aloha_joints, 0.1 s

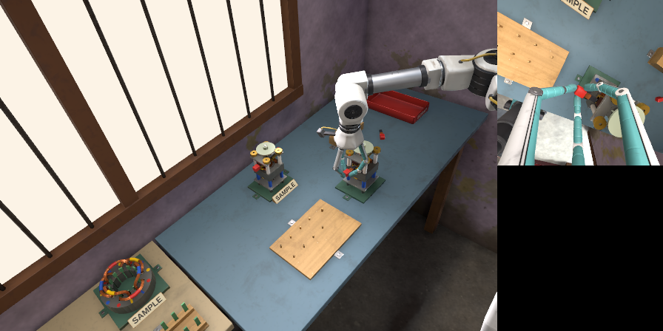R joints 107 49 -104 93 -87 86 -45, 568 -231 137, 6 -7 -100, -3 -100 7, 17, tips 0 -14 200, 13 8 200, -15 2 200. Torso joints 313. Base. Camera 95 497 1004, 59 -43 -68, -69 -71 -15
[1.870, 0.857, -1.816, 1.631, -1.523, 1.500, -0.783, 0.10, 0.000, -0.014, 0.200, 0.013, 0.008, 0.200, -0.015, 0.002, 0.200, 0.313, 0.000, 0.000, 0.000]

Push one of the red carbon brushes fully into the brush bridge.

[1.870, 0.859, -1.817, 1.630, -1.526, 1.502, -0.784, 0.01, 0.000, -0.007, 0.198, 0.011, 0.010, 0.200, -0.010, 0.000, 0.198, 0.313, 0.000, 0.000, 0.000]
